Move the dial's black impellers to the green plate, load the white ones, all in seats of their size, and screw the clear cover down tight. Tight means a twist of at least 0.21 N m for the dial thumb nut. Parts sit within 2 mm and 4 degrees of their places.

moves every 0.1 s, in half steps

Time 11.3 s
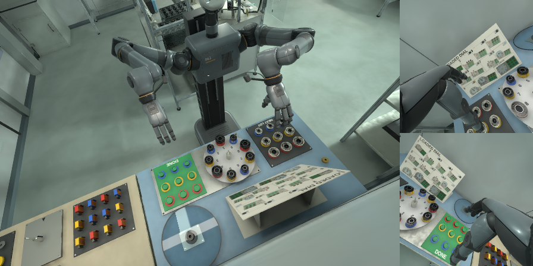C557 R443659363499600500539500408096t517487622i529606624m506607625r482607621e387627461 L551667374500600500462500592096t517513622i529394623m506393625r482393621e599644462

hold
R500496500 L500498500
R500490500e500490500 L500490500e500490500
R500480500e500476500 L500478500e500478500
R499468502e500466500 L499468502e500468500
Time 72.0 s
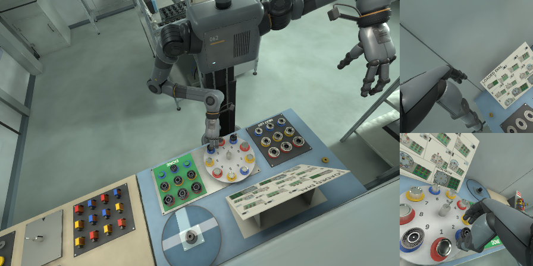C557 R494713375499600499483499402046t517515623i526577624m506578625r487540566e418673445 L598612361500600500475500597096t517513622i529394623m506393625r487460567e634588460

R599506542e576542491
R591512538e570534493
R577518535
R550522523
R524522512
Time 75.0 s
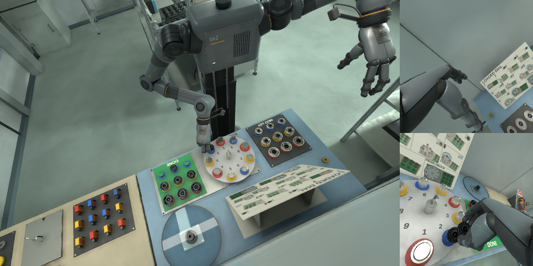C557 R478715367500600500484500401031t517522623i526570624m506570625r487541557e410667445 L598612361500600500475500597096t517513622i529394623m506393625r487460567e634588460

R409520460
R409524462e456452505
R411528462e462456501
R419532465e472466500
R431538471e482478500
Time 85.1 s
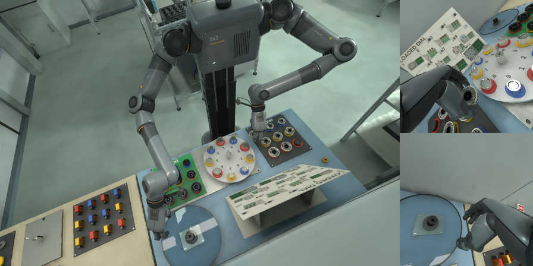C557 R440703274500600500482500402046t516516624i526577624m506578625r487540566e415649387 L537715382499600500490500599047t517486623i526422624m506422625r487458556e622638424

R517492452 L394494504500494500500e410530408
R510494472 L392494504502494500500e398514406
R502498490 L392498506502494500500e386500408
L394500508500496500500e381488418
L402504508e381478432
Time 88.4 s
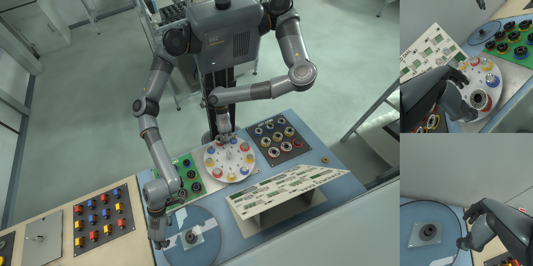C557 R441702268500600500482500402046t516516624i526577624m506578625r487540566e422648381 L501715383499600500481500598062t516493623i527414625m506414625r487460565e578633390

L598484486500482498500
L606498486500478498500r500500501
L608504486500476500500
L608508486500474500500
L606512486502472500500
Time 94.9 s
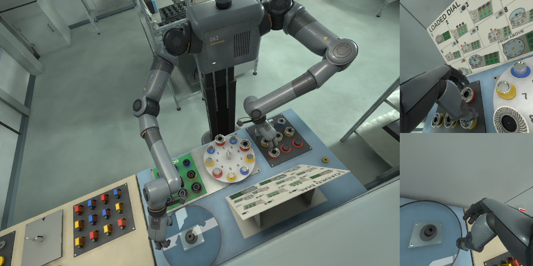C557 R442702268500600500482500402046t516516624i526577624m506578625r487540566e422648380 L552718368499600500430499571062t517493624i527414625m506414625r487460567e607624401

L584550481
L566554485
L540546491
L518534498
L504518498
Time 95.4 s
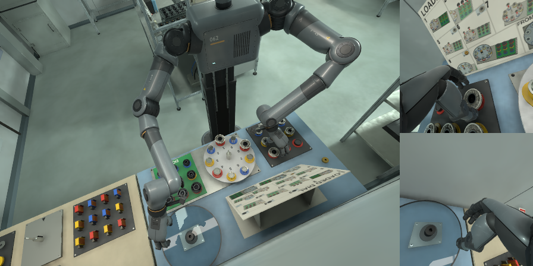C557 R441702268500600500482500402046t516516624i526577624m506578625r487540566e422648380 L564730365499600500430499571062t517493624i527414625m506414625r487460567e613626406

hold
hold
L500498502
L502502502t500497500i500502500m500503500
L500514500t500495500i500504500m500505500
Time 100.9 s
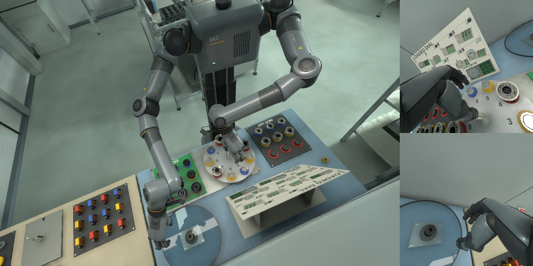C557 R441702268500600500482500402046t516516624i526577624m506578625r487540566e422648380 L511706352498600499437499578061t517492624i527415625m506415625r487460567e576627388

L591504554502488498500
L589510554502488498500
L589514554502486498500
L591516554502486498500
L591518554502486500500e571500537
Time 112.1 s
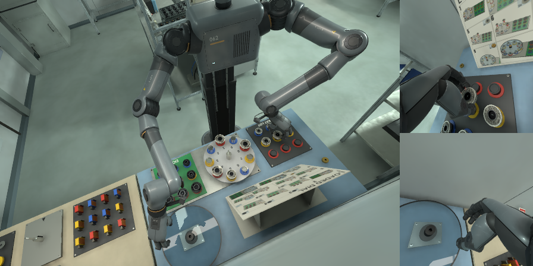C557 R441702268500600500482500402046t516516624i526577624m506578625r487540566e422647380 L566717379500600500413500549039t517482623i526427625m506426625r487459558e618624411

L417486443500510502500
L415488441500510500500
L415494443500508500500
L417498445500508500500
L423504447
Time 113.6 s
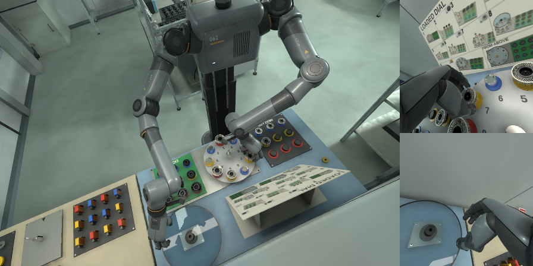C557 R441702268500600500482500402046t516516624i526577624m506578625r487540566e422647380 L531723356499600500419499558040t517482623i526427625m506426625r487458557e587635394

Li500499500m500499500
Lt500501500i500498500m500498500
Lt500501500i500497500m500497500
L500500500t500502500i500497500m500497500
L500496500t500506500i501493500m500493500r500501504
L500492500500498500500t500504500r500502506
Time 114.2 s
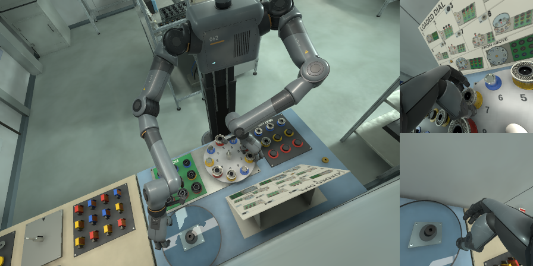C557 R441702268500600500482500402046t516516624i526577624m506578625r487540566e422647380 L531723356499600500419499559051t516487623i527420625m506420625r487459559e587634394

L502480500m500496500r500502506e508498502
L504468502i500499500m500499500r500501505
R500498500 L514458516500506500500r500500504
L533452533500510500500
L553474555500516500500
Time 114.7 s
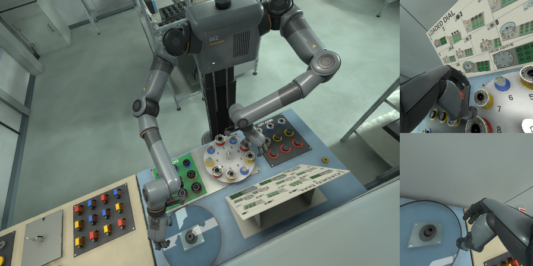C557 R441702268500600500482500402046t516516624i526577624m506578625r487540566e422647380 L536713361499600500422499563055t516489623i527418625m506418625r487460566e594629395

L569506571500520500500
L575530575500522500500
L569542573500522500500
L557552561500516500500
L545556547502510500500
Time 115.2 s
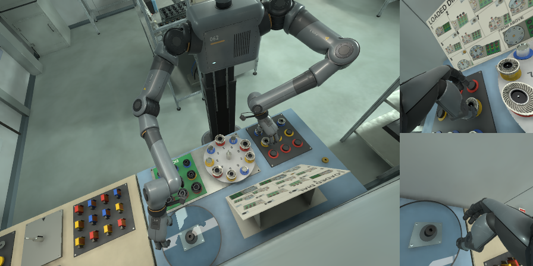C557 R441701268500600500482500402046t516516624i526577624m506578625r487540566e422647380 L555724380499600500435499576055t516489623i527418625m506418625r487460566e611625404

L528546528502506500500
L512532514
L504518504
L502506500500500498500
L500500500
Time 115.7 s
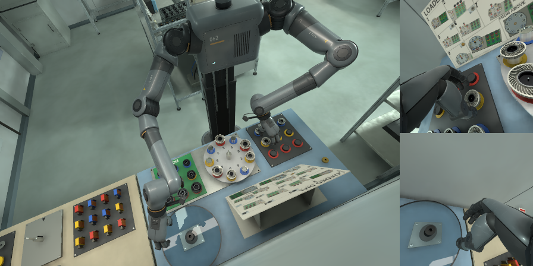C557 R441702268500600500482500402046t516516624i526577624m506578625r487540566e422647380 L557730382499600501436499577055t516489623i527418625m506418625r487460566e612628407

hold
L500502500t500497500i500503500m500503500
L500514500t500495500i500505500m500505500
L498526500t500495500m500505500
L498522500t500496500i500505500m500505500
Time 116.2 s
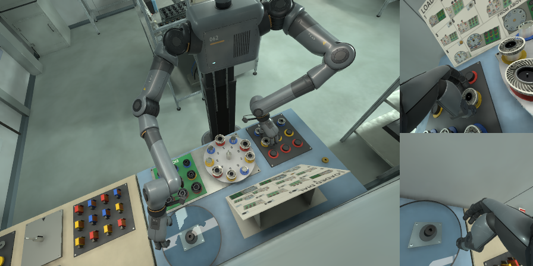C557 R441702268500600500482500402046t516516624i526577624m506578625r487540566e422647380 L557734382500600501436499577045t516484623i526422625m506423625r487460566e611630406

L500510500t500496500i499505500m500505500
Lt500496500i499506500m500505500
Lt500501500i499506500m500501500
Lt501497499i500502499m500501499
Lt501491499i500503499m500504499r500500498
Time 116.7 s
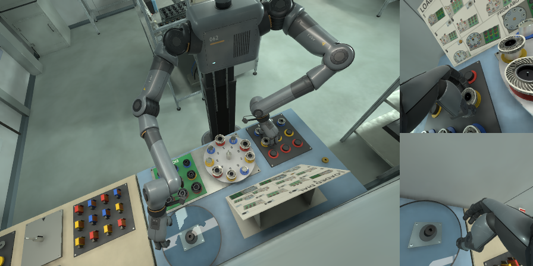C557 R441702268500600500482500402046t516516624i526577624m506578625r487540566e422647380 L557734382500600500436499577041t517484623i526427625m506426625r487460566e611631406

Lt501487499i500504499m500505499r500500497
L500498500t501487498i500506499
L500486500m500506498r500500497
L496472498500502500500r500500497
L478454492500504500500
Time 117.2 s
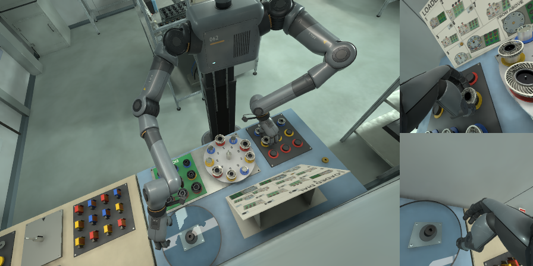C557 R441701268500600500482500402046t516516624i526577624m506578625r487540566e422647380 L556730382499600501437499578039t517482623i526426625m506426624r487460561e611629406

L458442485500508500500r500500497e492478484
L436440477500514500500e478484476
L417444471500520500500
L407450466500528500500r500499498
L407458466500532500500
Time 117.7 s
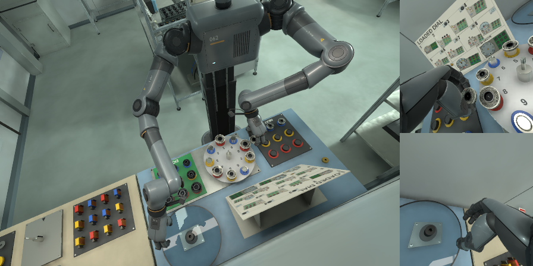C557 R441702268500600500482500402046t516516624i526577624m506578625r487540566e422647380 L536715375500600500453499588039t517482623i526426625m506426624r487459558e604624398

L405462466500534500500
L405466466500536502500r500499499
L405470466500538502500
L403476466500538500500
L401482464498536500500e444496479
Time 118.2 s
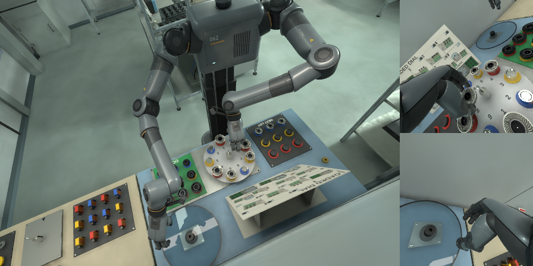C557 R441701268500600500482500402046t516516624i526577624m506578625r487540566e422647380 L509707365500600501486499599039t517482623i526426625m506426624r487458557e588619390

L399490464500536502500e444508485
L399500462500534502500
L403514464498530502500
L417536469498524502500
L434554475500518502500
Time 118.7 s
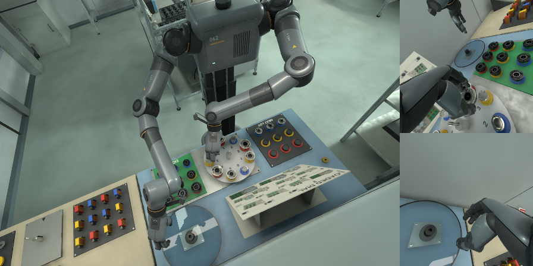C557 R441702268500600500482500402046t516516624i526577624m506578625r487540566e422648380 L483711356500600501514499599039t517482623i526426625m506426624r487458557e570623387

L460562485500510502500
L486558494498506502500
L500546500
L502530500
L502516500
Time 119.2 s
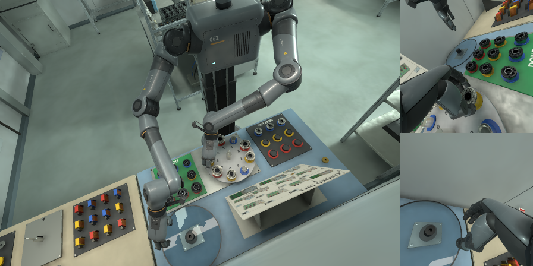C557 R441701268500600500482500402046t516516624i526577624m506578625r487540566e422648380 L479723354500600500518500598039t517482623i526427625m506427624r487458557e562631389

L502504500500500500500
hold
hold
hold
hold
Lt500494499i500503499m500503499
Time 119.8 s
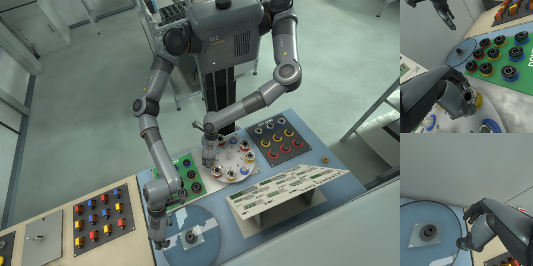C557 R441701268500600500482500402046t516516624i526577624m506578625r487540566e422648380 L480723354500600501518500598039t517482623i526427625m506427624r487458557e562631389

L500502500500502500500t499500500i500501500m500501500
Lt500501500i500499500m500499500
Lt500501500i500498500m500498500
Lt501502500i500497500m500497500
Lt500502500i500497500m500497500
L500496500t500505500i501494500m500495500r500501504
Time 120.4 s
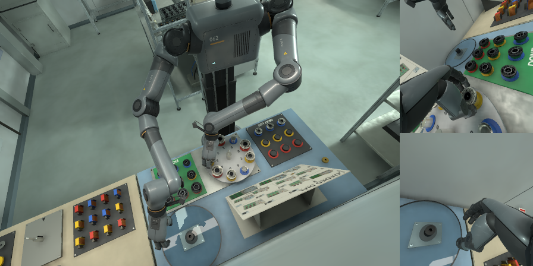C557 R441702268500600500482500402046t516516624i526577624m506578625r487540566e422648380 L480724354500600501519500598045t517485623i526423625m506423624r487458557e562631389

L500492500500498500500t500503500m500495500r500501505
L500482500r500501505
L502468502r500501506
L514448508
L532436517500502500500e548462491
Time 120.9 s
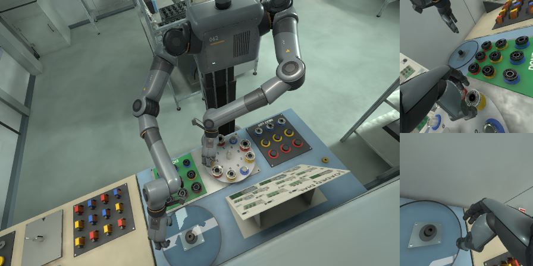C557 R441702268500600500482500402046t516516624i526577624m506578625r487540566e422648380 L481716355500600500519500598053t517488623i527419624m506418624r487460565e565627388

L559444533e572462497
L581460547500504500500r500500501
L593476554500506500500
L597486556502506500500
L597494554502506498500
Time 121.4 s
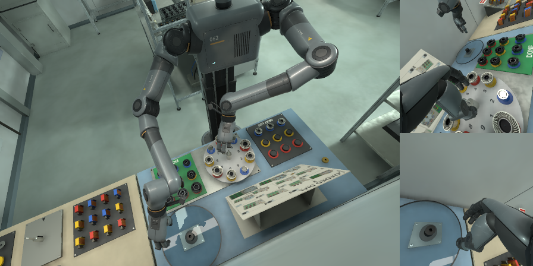C557 R441701268500600500482500402046t516516624i526577624m506578625r487540566e422647380 L502706367499600500523501597053t517488623i527419624m506418624r487460567e588616389

L595502554502508498500
L595506556502508500500
L597508556502508500500
L597512556500510498500
L597514554500510498500
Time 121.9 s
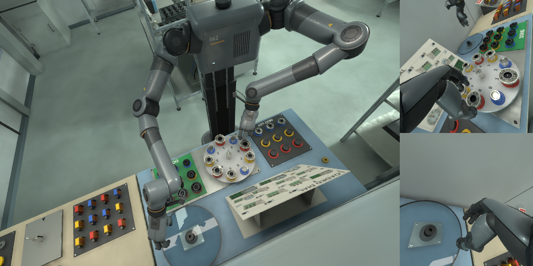C557 R441702268500600500482500402046t516516624i526577624m506578625r487540566e422647380 L529707382499600500531500595053t517488623i527419624m506418624r487460567e611608402

L595516554502508500500
L589518554502508500500e588504606
L579518549500508500500e599542652
L575518543500506500500e581542663
L577520543500504498500e551520645
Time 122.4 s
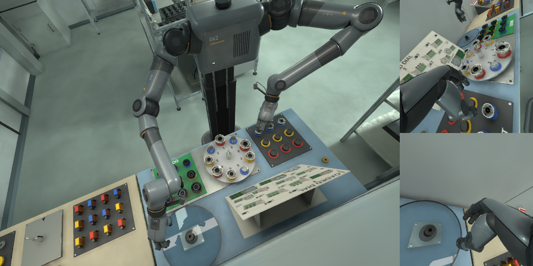C557 R441701268500600500482500402046t516516624i526577624m506578625r487540566e422647380 L552712395499600500538500593053t517488623i527419624m506418624r487460567e633612435

Re500504500 L581526547500506500500e530500637
Re502500500 L587530548500506500500e516484628
L591536550500504500500e506480606
L587542551500504500500e497484580
L577548545e497498560
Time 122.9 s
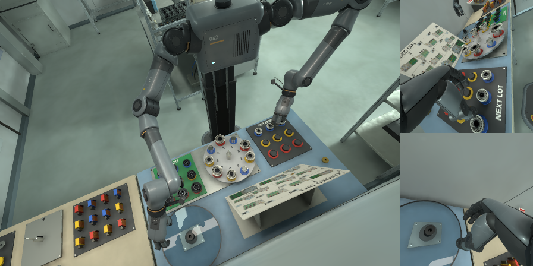C557 R441701268500600500482500402046t516516624i526577624m506578625r487540566e422647380 L575721408499600500542500591053t517488623i527419624m506418624r487460567e637609466

L559546535502502500500e497512542
L534538521
L514530510
L504516502
hold
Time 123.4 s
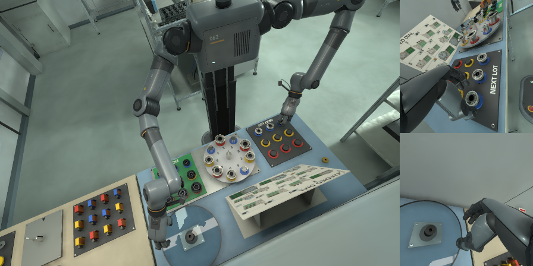C557 R441702268500600500482500402046t516516624i526577624m506578625r487540566e422647380 L584730413499600500543500590053t517488623i527419624m506418624r487460567e637612471

hold
hold
L500508500t500495500i500504500m500504500
L498516500t500494500i500505500m500505500
L498518500m500505500
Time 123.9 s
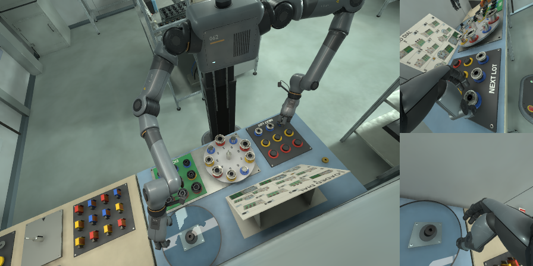C557 R441701268500600500482500402046t516516624i526577624m506578625r487540566e422647380 L584732413499600501543500590045t517484623i526422624m506422624r487460567e637614471

L500516500t500496500i500505500m500505500
L500510500498500500500t500497500i500505500m500505500
L500506500t500497500m500505500
Lt500497500i500504500m500505500
Lt500497500i500504500m500504500
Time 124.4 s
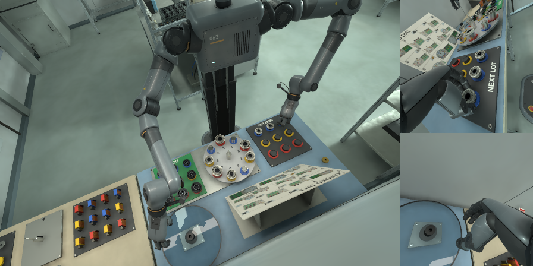C557 R441701268500600500482500402046t516516624i526577624m506578625r487540566e422647380 L584734413499600500543500590035t517480623i526429624m506429624r487460567e636617473

Lt500496500i500504500m500505500
Lt500501500i500504500m500499500
Lt500497500i500501500m500501500
L500498502t501492499i500502500m500503499r500500498
L500488502t501487498i500504499m500506498r500500497
L498476498t501491499i500503499m500504499
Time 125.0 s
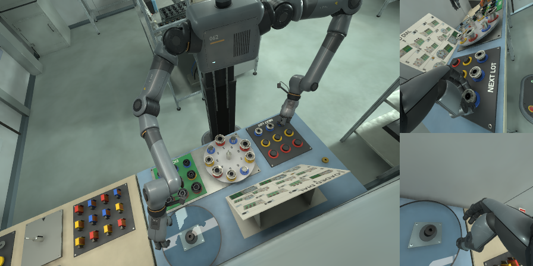C557 R441701268500600500482500402046t516516624i526577624m506578625r487540566e422647380 L584733414499600500543500590032t517479623i526430625m506430625r487460565e636616473

L488462482500498500500t501491499i500506499m500506499r500500497
L471454464500496500500r500500497
L455458447500496500500t500490498m500506498r500500497
L443464433500494500500r500500497
L437470425500492500500t501489498r500500497
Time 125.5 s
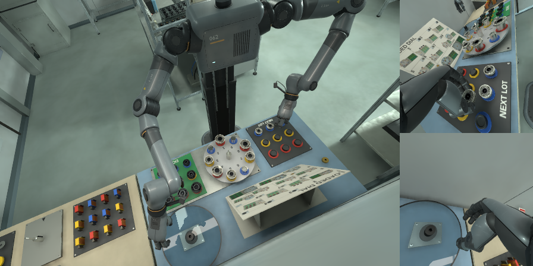C557 R441701268500600500482500402046t516516624i526577624m506578625r487540566e422647380 L575722402499600500540500592031t517479624i526431625m506431625r487460560e637616467

L437474423500490500500t501488498e495566460
L437478423500488500500r500499498e489574452
L437482423500486500500
L435484421500486500500t501487497i500506498m500506498r500499499
L435486423498486500500r500499499
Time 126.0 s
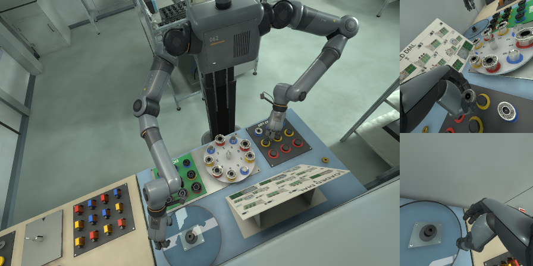C557 R441701268500600500482500402046t516516624i526577624m506578625r487540566e422648380 L557717381499600501529499596031t517479624i526431625m506431625r487459558e633636452

L435488423498486500500t501486497m500507498r500499499
L435492423500486500500r500499499
L435494423500488500500
L435494421498488500500
L435498421498490500500
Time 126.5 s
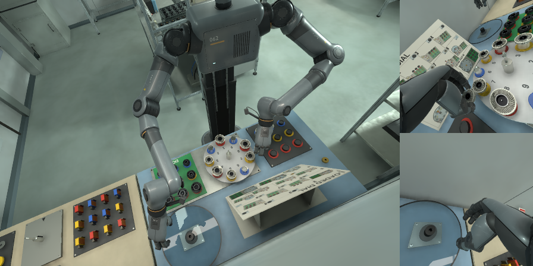C557 R441701268500600500482500402046t516516624i526577624m506578625r487540566e422648380 L539715359499600501516499599031t517478623i526431624m506431625r486458556e618651432

L437502425498490500500
L441508429498492500500e429526443
L447516437500494500500e433520453
L463526457e449514469
L480534476e468512487
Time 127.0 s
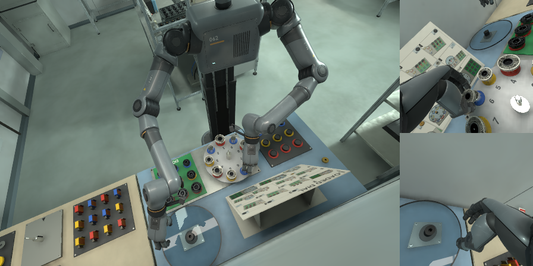C557 R441702268500600500482500402046t516516624i526577624m506578625r487540566e422648380 L524718342500600502510498599031t517478623i526431624m506431625r486458556e600657417

L494532490
L502524498
L502512502
L500504502498500500500
hold
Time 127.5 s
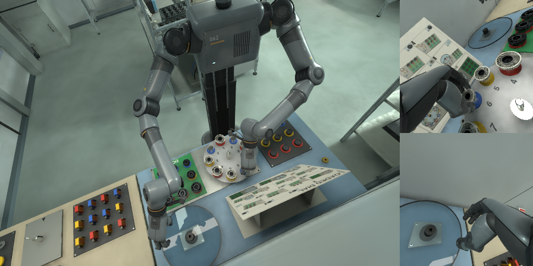C557 R441701268500600500482500402046t516516624i526577624m506578625r487540566e422648380 L523723340499600500510500599031t516478623i526431624m506431625r486458556e598659416

hold
L500500500
R500500500
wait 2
L502502500t502488498m500506498
L502504500500502500500t501495499i500502499m500503499
Lt500501500i500499500m500499500
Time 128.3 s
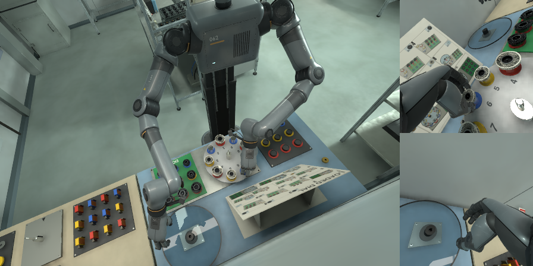C557 R441701268500600500482500402046t516516624i526577624m506578625r487540566e422648381 L523723340499600500511500599032t517479623i526431624m506431625r486458556e598659416

Li500499500
Lt500502500i500498500m500498500
Lt500502500i500498500m500498500
L500498500500498500500t500504500i500495500m500495500r500500501
L500492500t500504500i501494500m500493500r500501505
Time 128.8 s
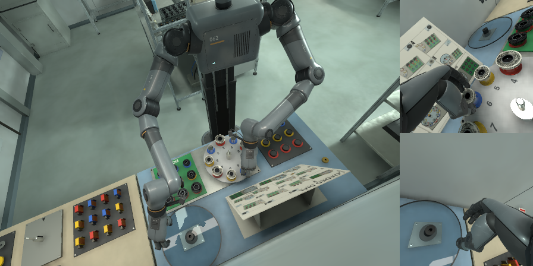C557 R441702268500600500482500402046t516516624i526577624m506578625r487540566e422648381 L523723340500600500510500599040t517483623i526426624m506426625r487458557e598659416

L500480500500498500500
L502468504t500501500r500501505
L514458522500494500500r500501505
L531456543500486500500r500501505
L545470569500476500500e545504547
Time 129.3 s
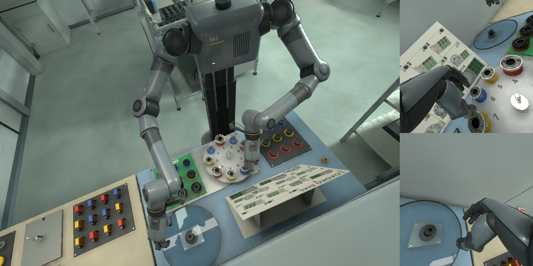C557 R441702268500600500482500402046t516516624i526577624m506578625r487540566e422648380 L527714347499600500502500600046t517485623i526423624m506422625r487460565e604657419

L556486585500470500500e547506559
L558498587502464500500e547492547
L553506581502462500500e544468521
L549510573502462498500e540452499
L549512571502462498500e532450489
